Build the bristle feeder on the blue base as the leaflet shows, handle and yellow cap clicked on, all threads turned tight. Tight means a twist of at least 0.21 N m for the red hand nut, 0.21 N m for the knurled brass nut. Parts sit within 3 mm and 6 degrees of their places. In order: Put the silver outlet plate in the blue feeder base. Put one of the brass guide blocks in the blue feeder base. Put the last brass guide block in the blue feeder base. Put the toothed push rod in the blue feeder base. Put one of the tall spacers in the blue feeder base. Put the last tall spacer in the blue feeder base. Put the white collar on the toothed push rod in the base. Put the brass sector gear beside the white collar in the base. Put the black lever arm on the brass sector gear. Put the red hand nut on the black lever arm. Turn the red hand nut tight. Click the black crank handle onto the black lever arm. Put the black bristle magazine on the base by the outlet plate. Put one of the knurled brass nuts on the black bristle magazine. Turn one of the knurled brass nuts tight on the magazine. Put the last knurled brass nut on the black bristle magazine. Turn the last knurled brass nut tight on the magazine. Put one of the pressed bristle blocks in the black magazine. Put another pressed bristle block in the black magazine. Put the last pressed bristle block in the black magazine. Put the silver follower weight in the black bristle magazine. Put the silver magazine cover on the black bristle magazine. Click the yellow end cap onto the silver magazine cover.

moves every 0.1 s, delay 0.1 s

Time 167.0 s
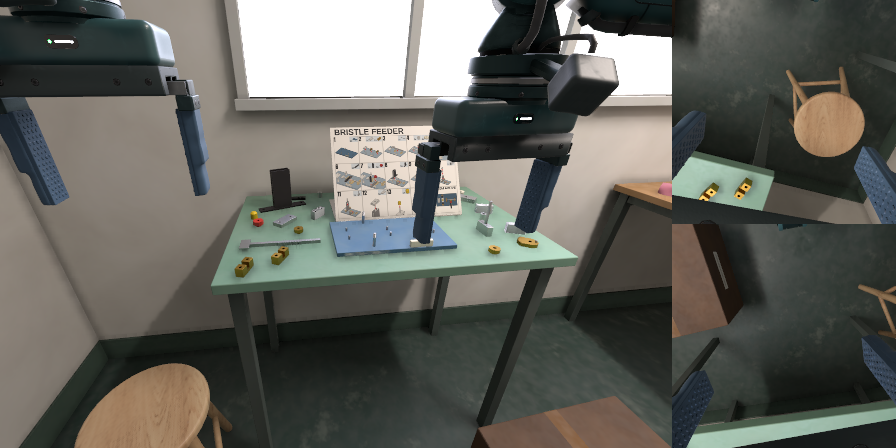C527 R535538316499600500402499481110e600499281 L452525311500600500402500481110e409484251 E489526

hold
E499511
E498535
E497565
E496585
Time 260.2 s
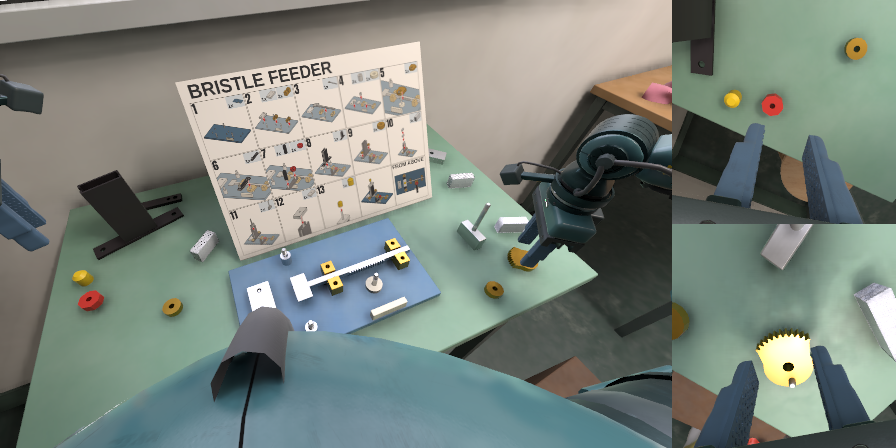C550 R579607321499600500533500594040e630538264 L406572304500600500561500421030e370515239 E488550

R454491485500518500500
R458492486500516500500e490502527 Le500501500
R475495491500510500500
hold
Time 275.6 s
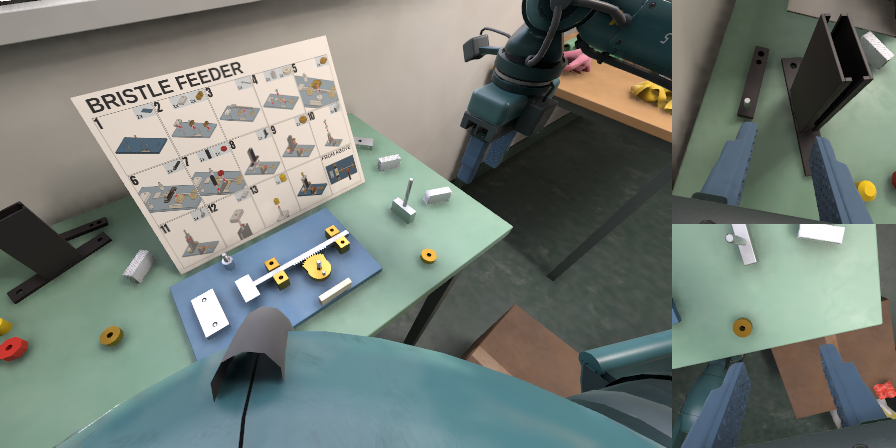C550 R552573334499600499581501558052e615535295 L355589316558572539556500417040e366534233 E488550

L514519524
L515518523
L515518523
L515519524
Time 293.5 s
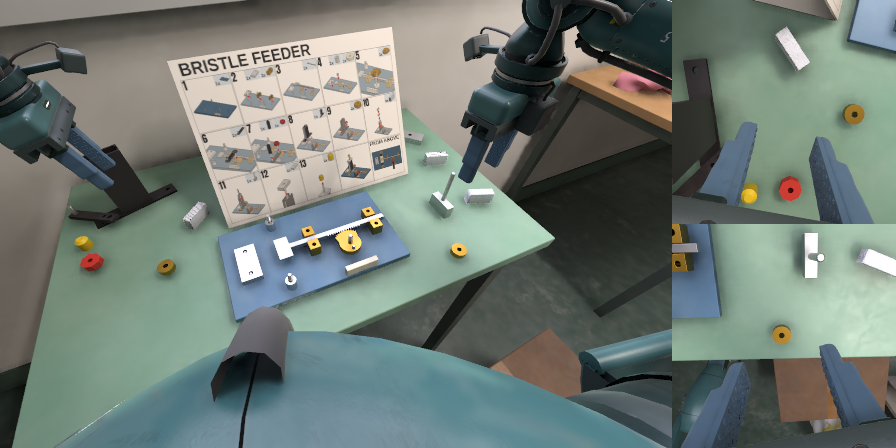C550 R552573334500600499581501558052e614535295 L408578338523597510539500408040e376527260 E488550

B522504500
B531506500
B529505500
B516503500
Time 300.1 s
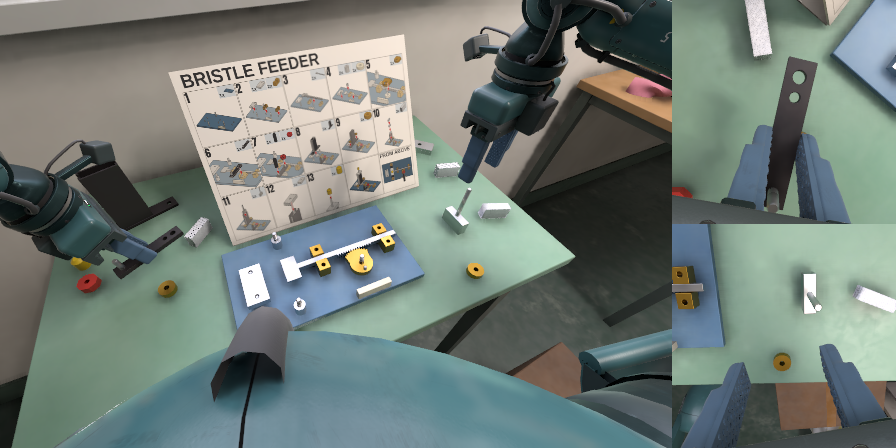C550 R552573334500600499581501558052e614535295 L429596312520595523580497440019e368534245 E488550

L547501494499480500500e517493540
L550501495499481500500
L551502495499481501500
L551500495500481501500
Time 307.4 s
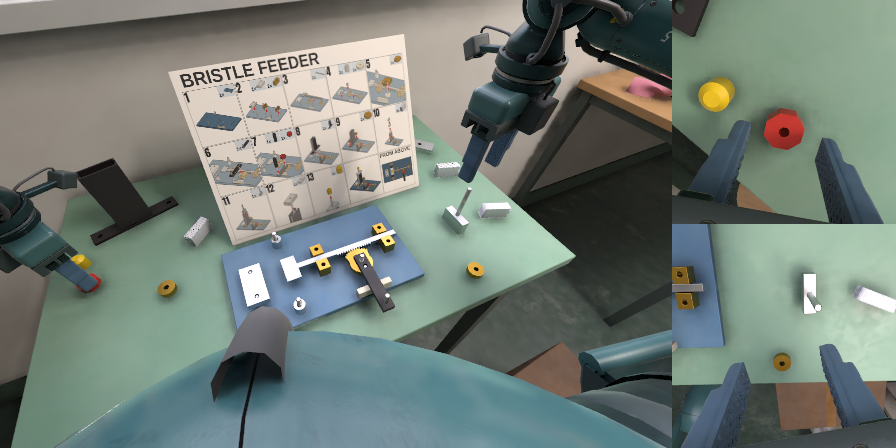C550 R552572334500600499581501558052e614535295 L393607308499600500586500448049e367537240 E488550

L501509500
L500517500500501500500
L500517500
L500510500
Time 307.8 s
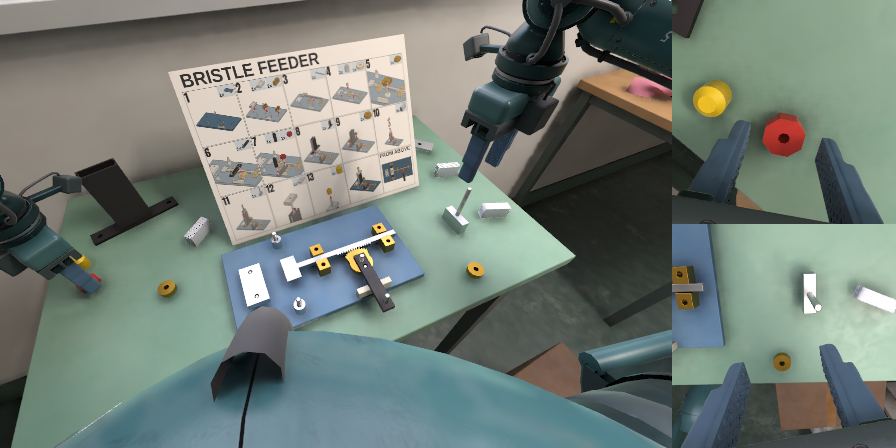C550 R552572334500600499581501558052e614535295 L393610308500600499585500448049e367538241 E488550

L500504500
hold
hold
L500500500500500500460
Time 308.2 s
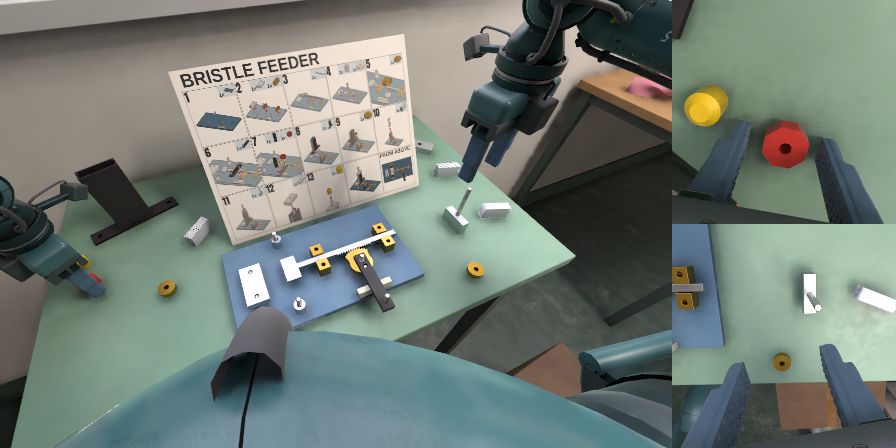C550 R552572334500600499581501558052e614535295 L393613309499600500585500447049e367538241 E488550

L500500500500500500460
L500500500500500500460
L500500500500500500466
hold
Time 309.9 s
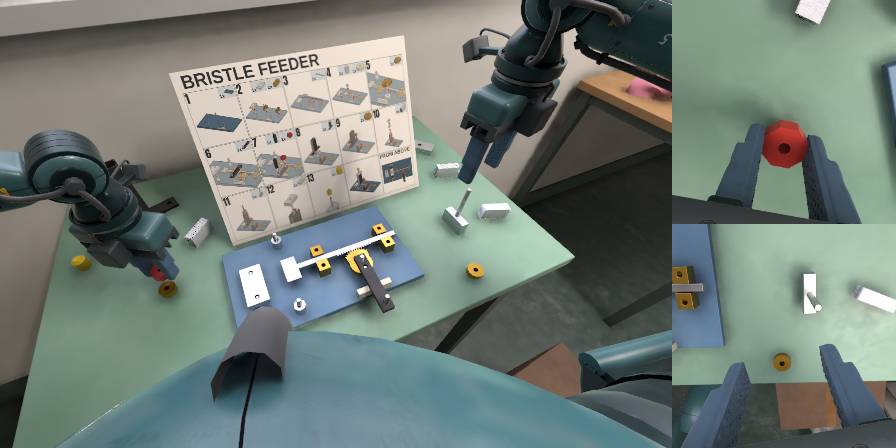C550 R552573334500600499581501558052e614535295 L430605310499600500599501488029e374536259 E488550

L556494501500481499500e530495539
L556494501500481499500
L556494502500481499500
L555496501500481500500
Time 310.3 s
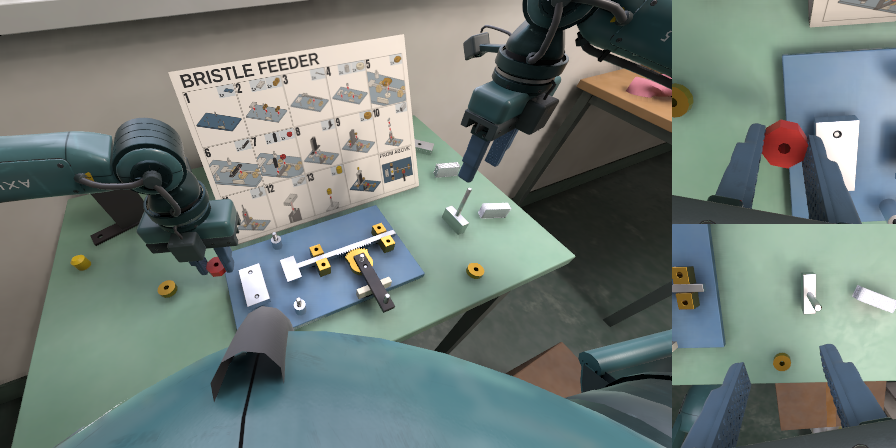C550 R552572335500600499581501558052e614535295 L454602310500600501599500515029e386534275 E488550

L556495501500481500500
L556494501500481500500
L556494502500481499500e548496526
L556494502500481499500
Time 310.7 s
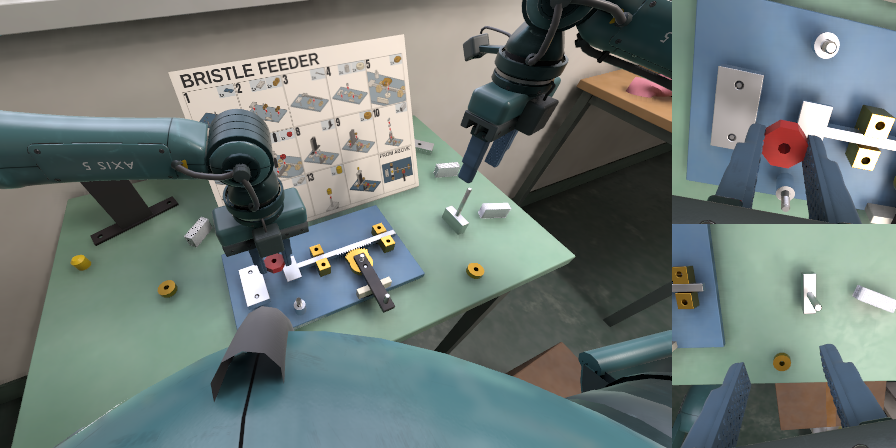C550 R552572334500600499581501558052e614535295 L480600311499600500590501544029e409534292 E488550

L555494502500482500500
L554495501500482500500
L551496501500483500500
L540499501500487500500
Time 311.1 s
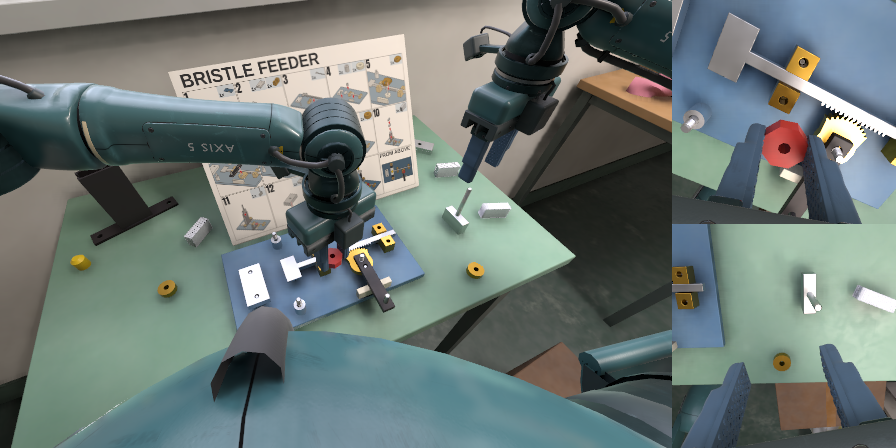C550 R552572334500600499581501558052e614535295 L500598312499600500577501563029e425533297 E488550

L526502501500491499500
L512503500
hold
hold
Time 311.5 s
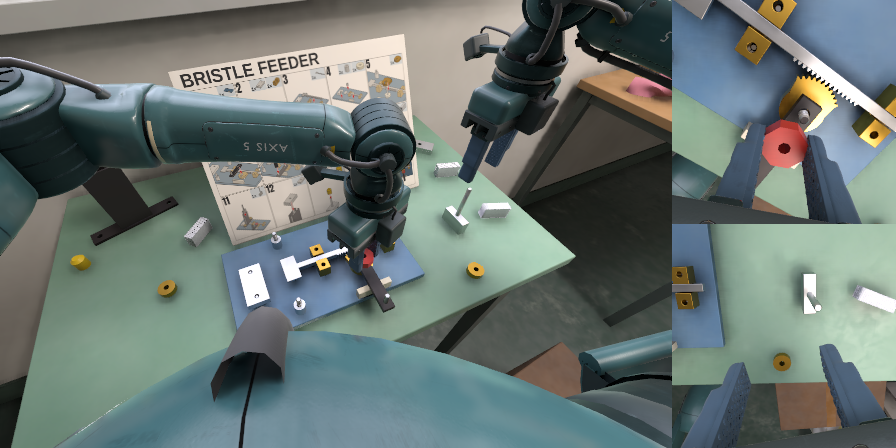C550 R552572334500600499581501558052e614535295 L510598312499600500570500572029e437534299 E488550

hold
L500500505500500501500
L500500508
L500500509
L500501509
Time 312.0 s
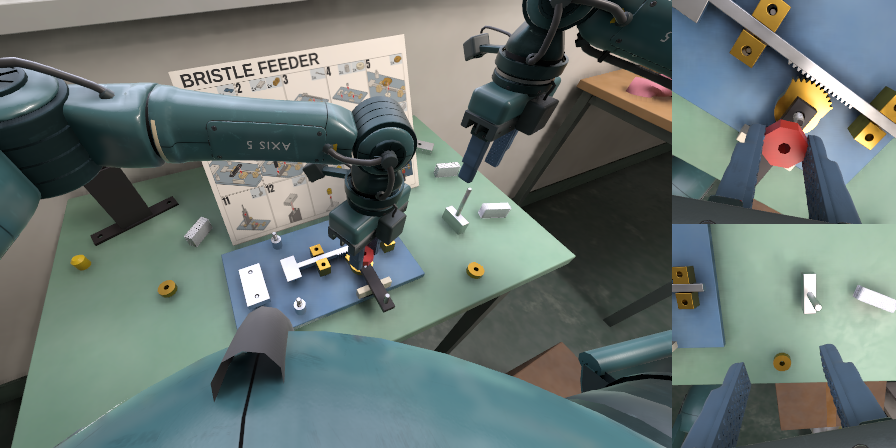C550 R552572334500600499581501558052e614535295 L510598314499600500570501571029e437534299 E488550

L500501507
L500502504
L500502501
L500503501
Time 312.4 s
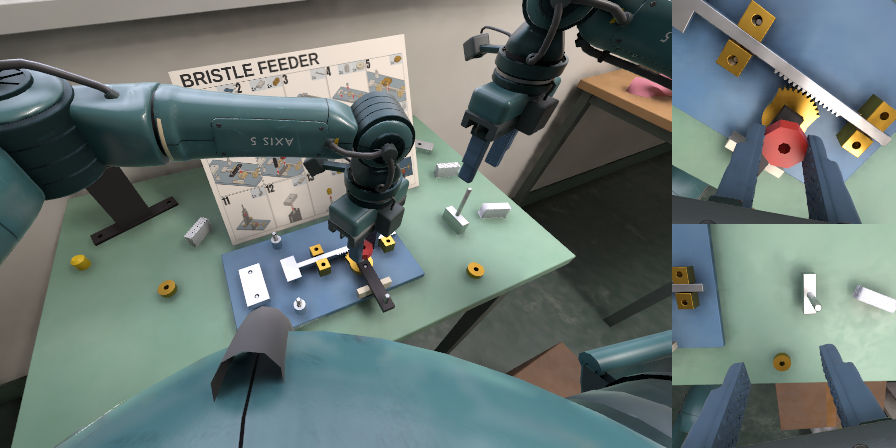C550 R552572334500600499581501558052e614535295 L510599317499600500570501571029e438534299 E488550

L500505500
L500507500
L500507500
L500505500
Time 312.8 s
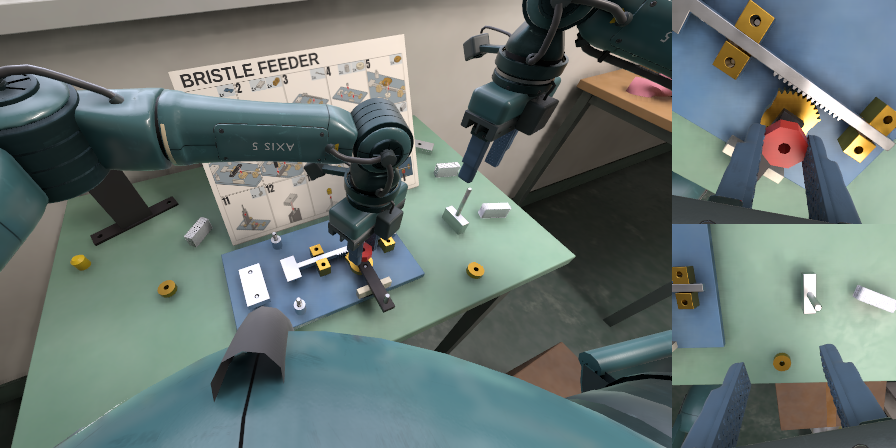C550 R552572334500600499581501558052e614535295 L509601317499600500570501571029e438535299 E488550

L500503500
hold
hold
L500501501500505500500
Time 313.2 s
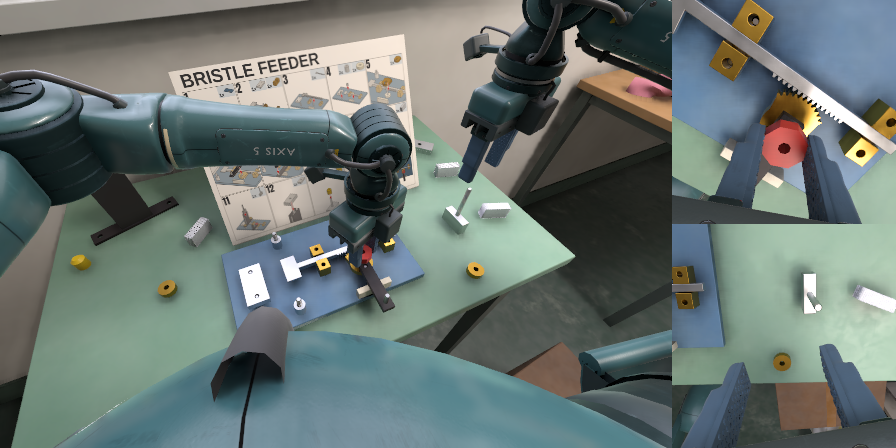C550 R552572334500600499581501558052e614535295 L510602317499600500570501571029e438536299 E488550

L500501501500514500500
L499501501500531500500
L499501501500546500500
L499501501500554500500
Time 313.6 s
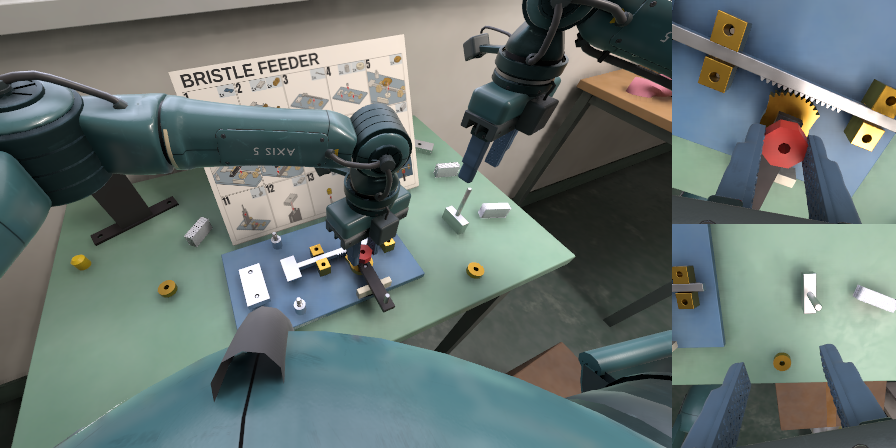C550 R552572334500600499581501558052e614535295 L509602317499600500592501539029e438536299 E488550

L499501501500556500500
L499501501500557500500
L499501501500557500500
L499501501500557500500
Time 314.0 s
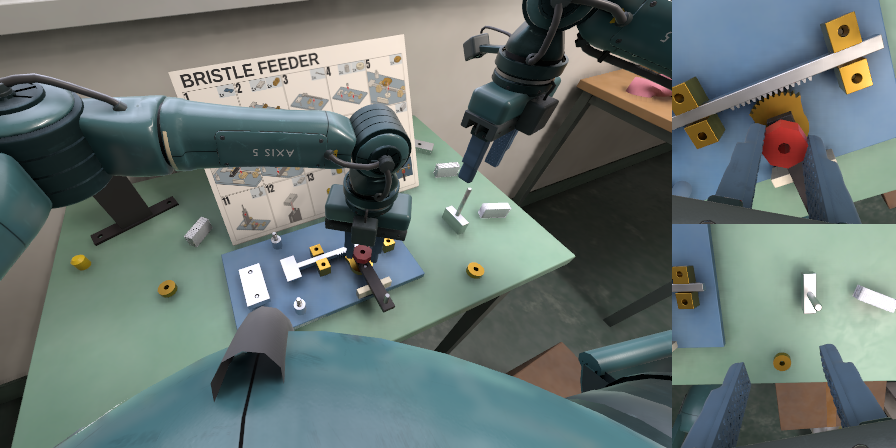C550 R552572334500600499581501558052e614535295 L509602317499600500595501470029e438537299 E488550

L500501501500557500500
L500501501500557500500
L500501501500557500500
L500501501500556500500
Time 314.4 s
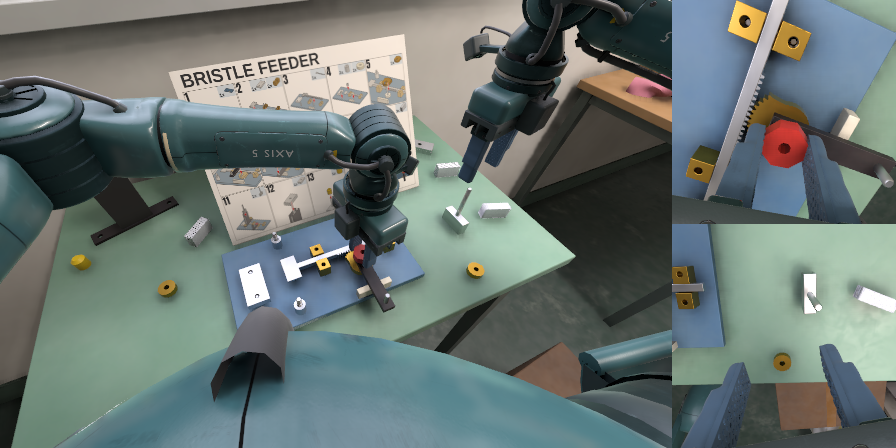C550 R552572334500600499581501558052e614535295 L509602317499600501535501406029e438537299 E488550

L500501501500556500500
L500500501500557500500
L500500501500557500500
L500500501500556500500
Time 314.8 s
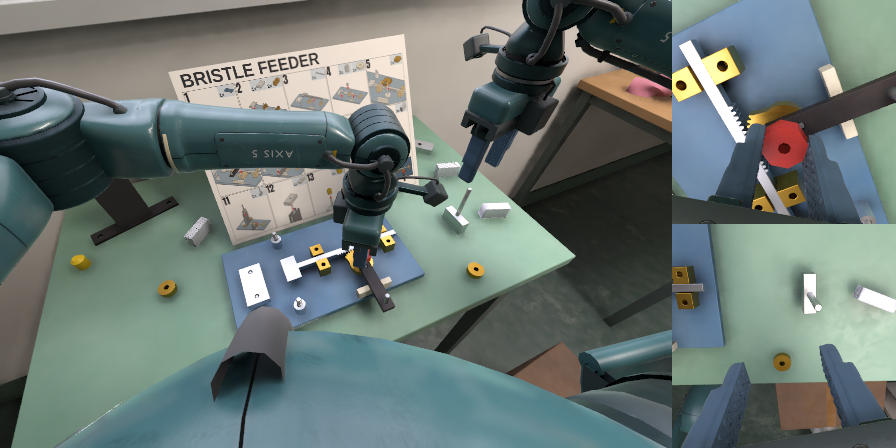C550 R552572334500600499581501558052e614535295 L509602317499600501457500410029e437538299 E488550

L500500501500556500500
L500500501500556500500
L500500501500556501500
L500500501500556501500
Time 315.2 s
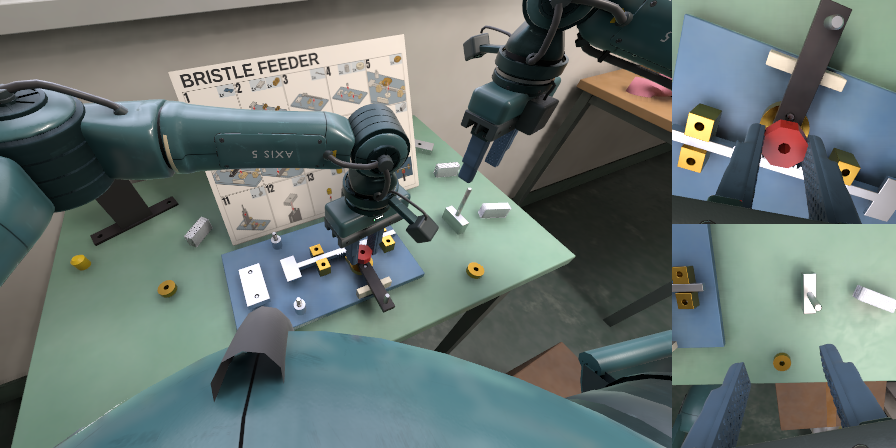C550 R552572334500600499581501558052e614535295 L509602317499600501409499458029e437538299 E488550

L500500501500557500500
L500500501500557500500
L500500501500556501500
L500500500500556501500
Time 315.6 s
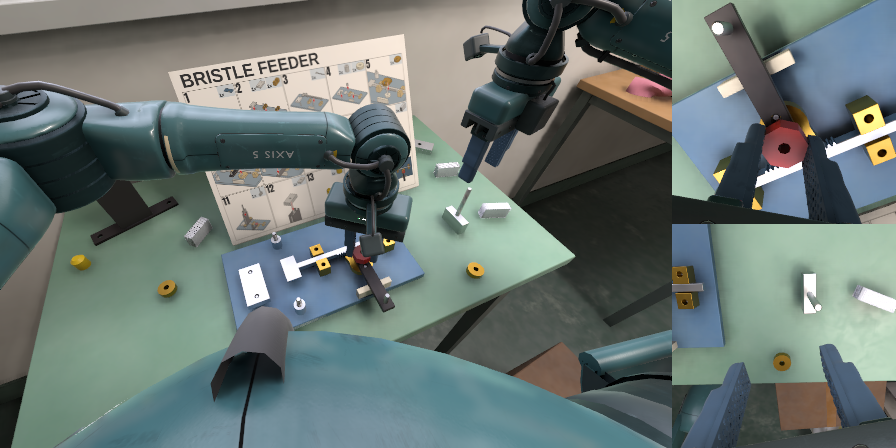C550 R552572334500600499581501558052e614535295 L509602317499600501407499537029e438538299 E488550

L500500500500552500500
L500500501500534501500
hold
hold
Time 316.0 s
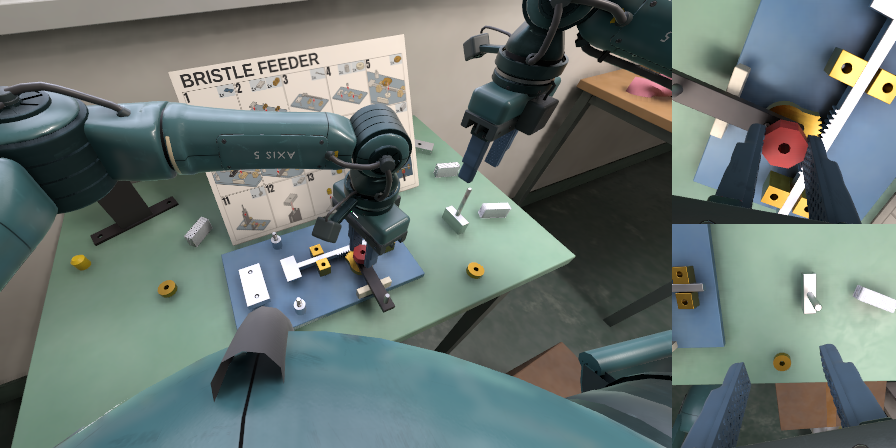C550 R552572334500600499581501558052e614535295 L510602317499600500444499583029e438538299 E488550

L500500501500500500500
hold
hold
L500500501500499500510
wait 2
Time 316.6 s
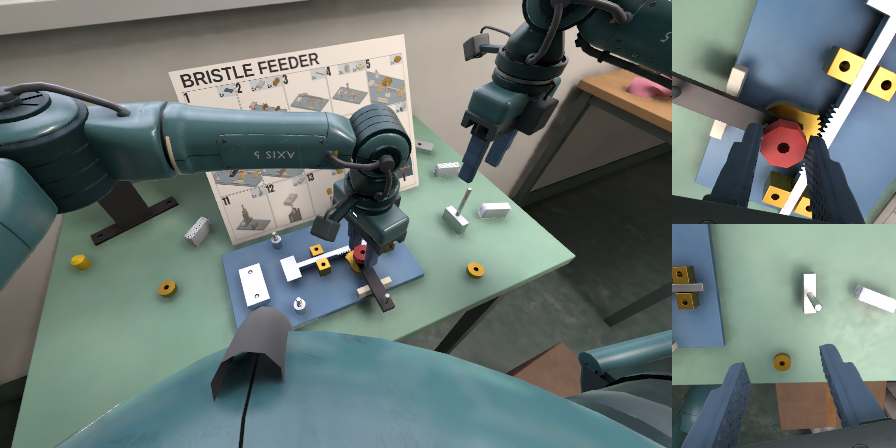C550 R552572334500600499581501558052e614535295 L510602317499600500445499583037e438538299 E488550

hold
L500500499500497500500
L500500500500479500500
L500500500500458500500
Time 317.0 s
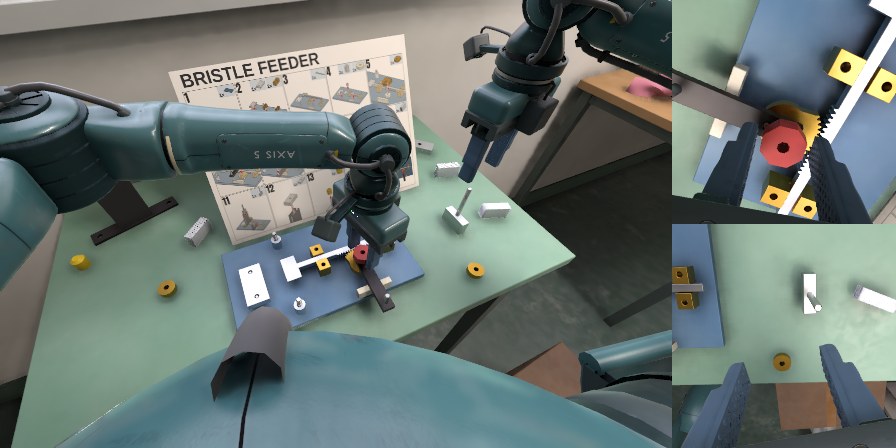C550 R552572334500600499581501558052e614535295 L510602317499600500441499581039e438538299 E488550

L500500500500447500500
L499500500500445500500
L499500500500445500500
L499500500500445500500
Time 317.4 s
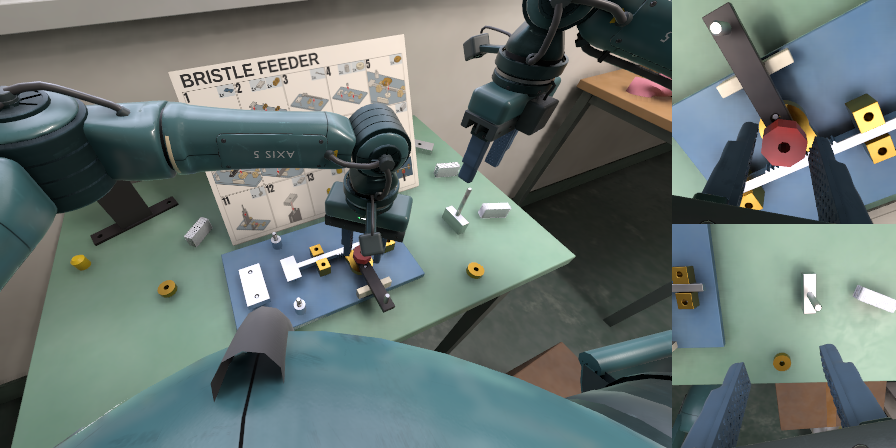C550 R552572334500600499581501558052e614535295 L509602317499600500402499519039e438538299 E488550

L500500500500445500500
L500500500500445500500
L500500500500445500500
L500500500500446500500
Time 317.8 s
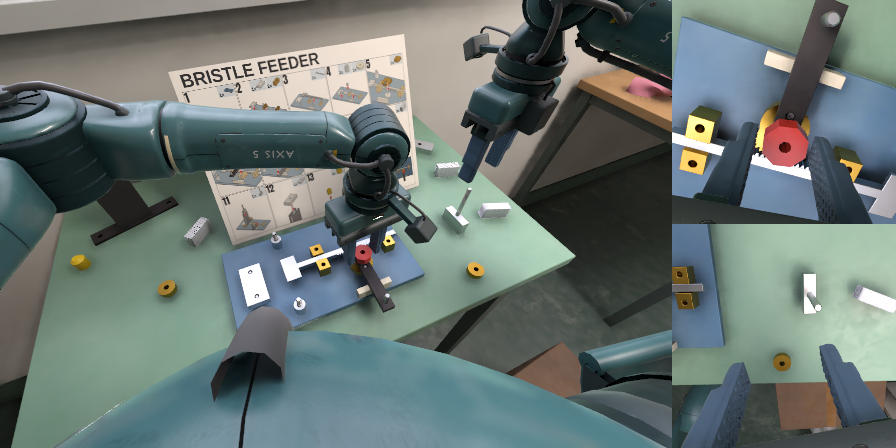C550 R552572334500600499581501558052e614535295 L509602317499600500417499444039e438538299 E488550

L500500500500446500500
L500500500500445500500
L500500499500445500500
L500500499501445500500
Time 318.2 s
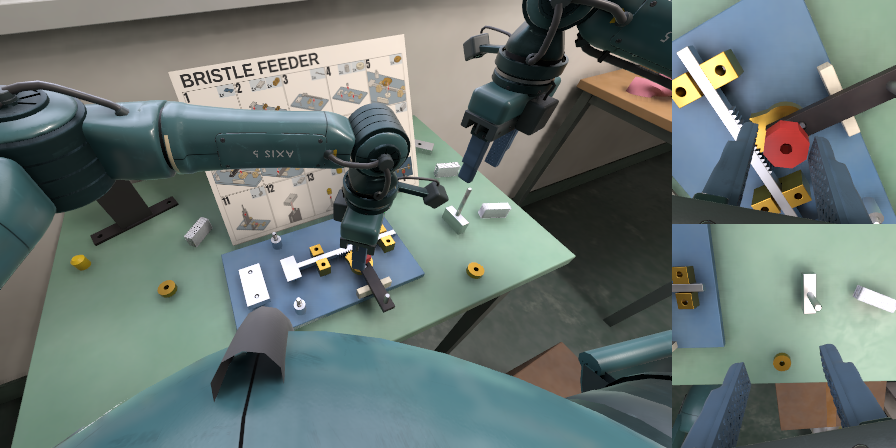C550 R552572334500600499581501558052e614535295 L509602317499600500490500400039e438538299 E488550

L500500500501445501500
L499500500500445500500e501494500
L500500499500445500500
L500500500500445500500
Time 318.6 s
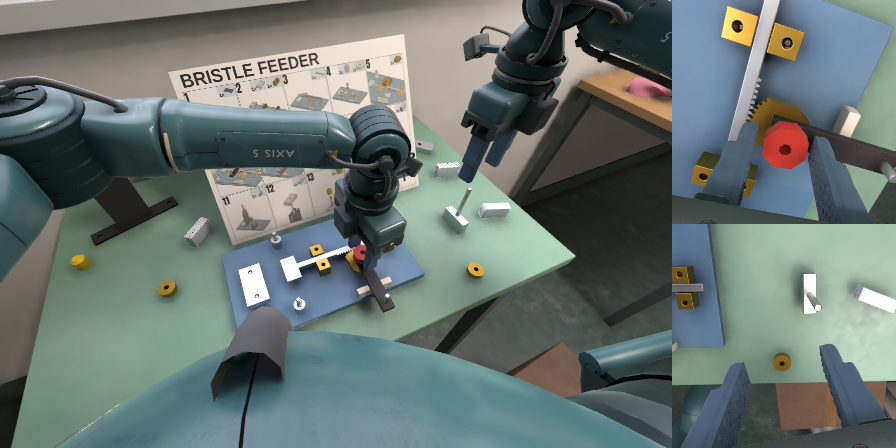C550 R552572334500600499581501558052e614535295 L509602317499600501556501417039e438537299 E488550

L501500500500446500500
L500500500500445500500
L500500500500445500500
L501500500500445500500
